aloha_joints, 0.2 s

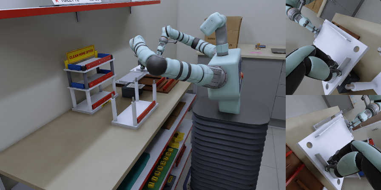R joints 87 67 -44 103 136 -89 -10, 499 -137 1118, 24 1 -97, 0 100 1, 0, tips 13 33 104, 18 42 105, 5 43 105. L joints 107 75 -75 103 145 -72 -26, 500 141 1118, 24 0 -97, 0 100 0, 0, tips 13 -34 104, 18 -43 106, 4 -44 105. Torso joints 214. Base. Camera -72 1281 1507, 41 -82 -40, -90 -43 -5
[1.871, 1.316, -1.304, 1.793, 2.528, -1.250, -0.446, 0.00, 0.013, -0.034, 0.104, 0.018, -0.043, 0.106, 0.004, -0.044, 0.105, 1.510, 1.169, -0.774, 1.791, 2.373, -1.545, -0.179, 0.00, 0.013, 0.033, 0.104, 0.018, 0.042, 0.105, 0.005, 0.043, 0.105, 0.214, 0.000, 0.000, 0.000]

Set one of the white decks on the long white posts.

[1.874, 1.315, -1.304, 1.793, 2.527, -1.251, -0.443, 0.00, 0.018, -0.069, 0.083, 0.016, -0.020, 0.093, 0.004, -0.030, 0.097, 1.512, 1.169, -0.774, 1.790, 2.374, -1.547, -0.179, 0.00, 0.017, 0.065, 0.085, 0.015, 0.018, 0.091, 0.004, 0.034, 0.100, 0.214, -0.005, 0.062, 0.000]
